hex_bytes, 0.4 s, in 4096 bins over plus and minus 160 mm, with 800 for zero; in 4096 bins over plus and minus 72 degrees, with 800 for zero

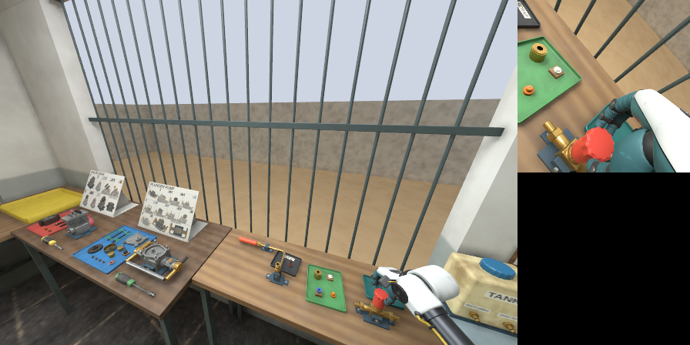R 432 614 420, -1 100 0, 4 0 100, 35, tips 14 21 124, 24 71 125, 6 71 125, -10 42 56, -22 41 51. Base. Camera 735, 0 35 94, 100 0 0

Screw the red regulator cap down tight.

7FF7FA8018027F6D10CB1800800800800800800800800800800800800800800800800800800
